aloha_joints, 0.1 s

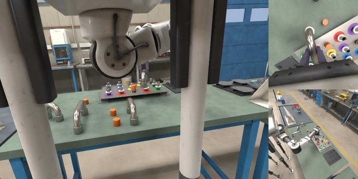R joints 78 105 -87 108 -75 89 48, 672 -180 162, -1 0 -100, 31 95 0, 25. Torso joints 672. Base. Camera -145 8 313, 95 -14 -29, -17 -98 -6
[1.367, 1.827, -1.512, 1.892, -1.302, 1.548, 0.841, 0.22, 0.672, 0.000, 0.000, 0.000]

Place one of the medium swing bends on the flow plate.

[1.221, 1.833, -1.558, 1.711, -1.308, 1.544, 0.941, 0.13, 0.672, 0.000, 0.000, 0.000]
